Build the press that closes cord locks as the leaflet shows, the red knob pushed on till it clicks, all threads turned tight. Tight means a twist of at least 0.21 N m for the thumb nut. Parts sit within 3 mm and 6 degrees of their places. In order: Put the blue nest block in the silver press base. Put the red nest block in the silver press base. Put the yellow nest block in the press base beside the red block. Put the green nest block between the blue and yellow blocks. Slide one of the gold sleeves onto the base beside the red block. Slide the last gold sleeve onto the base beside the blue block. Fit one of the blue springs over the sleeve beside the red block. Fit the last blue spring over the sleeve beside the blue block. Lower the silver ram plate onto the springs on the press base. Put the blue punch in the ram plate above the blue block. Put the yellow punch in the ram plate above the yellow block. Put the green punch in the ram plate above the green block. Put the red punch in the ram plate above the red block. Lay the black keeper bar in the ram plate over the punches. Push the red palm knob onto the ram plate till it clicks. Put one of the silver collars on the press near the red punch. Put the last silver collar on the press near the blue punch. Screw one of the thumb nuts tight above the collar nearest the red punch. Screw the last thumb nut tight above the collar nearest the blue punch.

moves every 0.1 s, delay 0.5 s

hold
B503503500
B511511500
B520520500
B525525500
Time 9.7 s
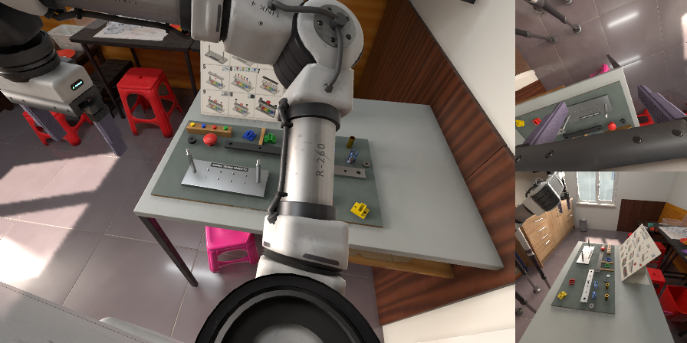C551 R430571320500600500404500529110e517536327

B523523500
B514515500
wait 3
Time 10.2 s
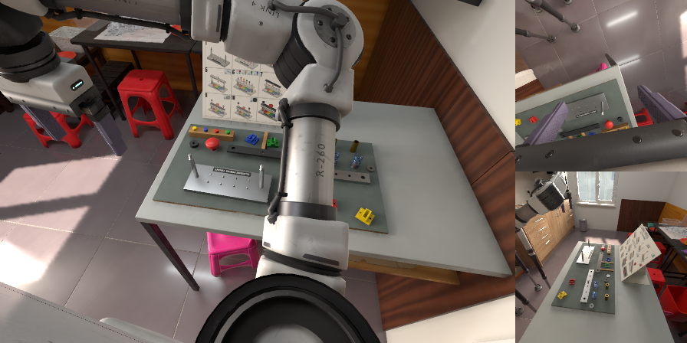C551 R430571320500600500404500529110e518536326

hold
hold
hold
R501501501500500500460
R507506508500501500460
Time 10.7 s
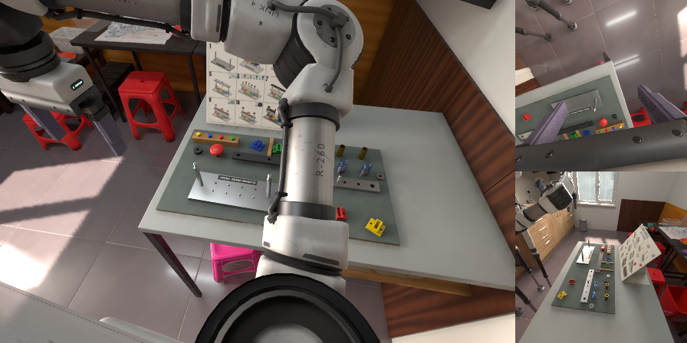C551 R430571320500600500404500528110e517536328

R514513516500501500460
R523520525500502500460
R529525531500503500460
R532528535500504500460
R533529536500503500467
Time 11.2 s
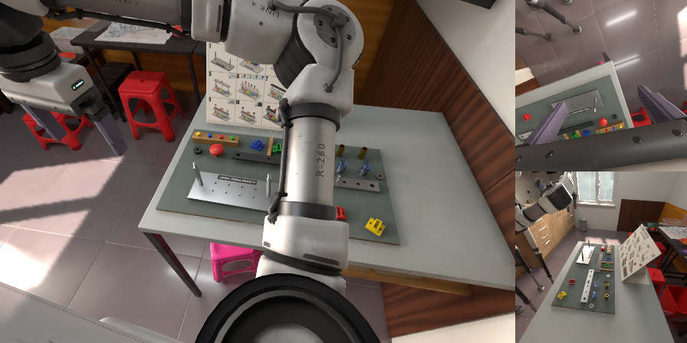C551 R431571320500600500404500529109e518536327

R533528537500503500500
R533528537500503500500
R533529536501504500500
R533529536501504499500
R533529536500503499500
